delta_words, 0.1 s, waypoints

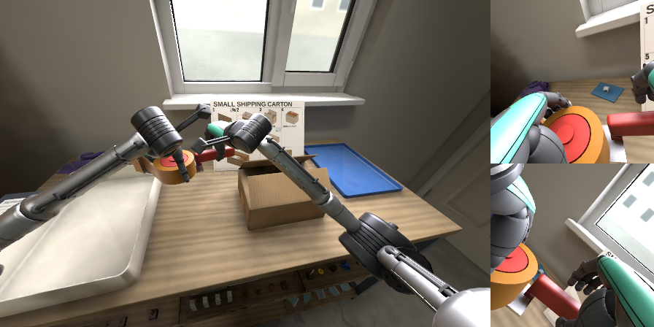R -86 277 439, -23 90 37, -48 -43 77, 48, tips 15 15 124, 21 78 126, 4 78 125, -12 79 122, -28 81 109. L -186 291 386, 9 95 30, 73 14 -67, 96, tips -1 25 115, 22 -103 122, 3 -102 122, -14 -98 120, -31 -87 108. Base. Head -12 26. Camera 468, 2 60 80, 100 -4 0

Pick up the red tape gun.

R left 3 down 17 away 5 tipaway 1 ccw 2 tipleft 1 open 1t500500500i500499500m500502500r500500500l500501500 L up 2 near 1 tipaway 0t495491502i499507501m500508501r501509501l505509501 B500500500
